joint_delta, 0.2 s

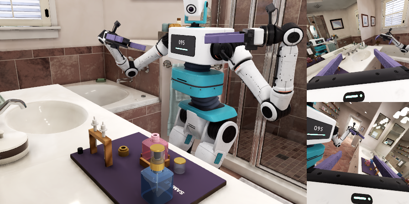R joints 42 34 -13 108 -54 79 -60, 387 -62 1194, -17 98 -7, 93 18 32, 128. L joints -6 45 79 127 -55 88 -15, 298 359 1242, 74 -67 -7, -67 -74 0, 128. Torso joints 357. Base. Camera 902 1031 1295, -48 -82 -31, -87 50 1

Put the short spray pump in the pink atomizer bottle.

R501498497498498500500500 L500499500498500502498500 B530501547
